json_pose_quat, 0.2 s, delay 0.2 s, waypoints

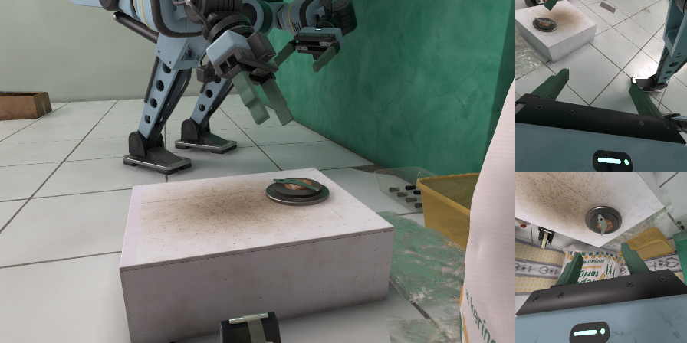R 508 -339 217, 59 -15 -79, -2 98 -20, 70. L 373 20 274, -22 -82 -53, -97 22 7, 110. Camera 772 -813 310, -50 81 -31, 85 52 -2
{"right": {"position": [0.508, -0.339, 0.217], "rotation": [0.310, -0.040, 0.945, -0.091], "gripper": 0.070}, "left": {"position": [0.373, 0.020, 0.274], "rotation": [0.398, 0.559, -0.670, 0.281], "gripper": 0.110}}

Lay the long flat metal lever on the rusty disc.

{"done": true}
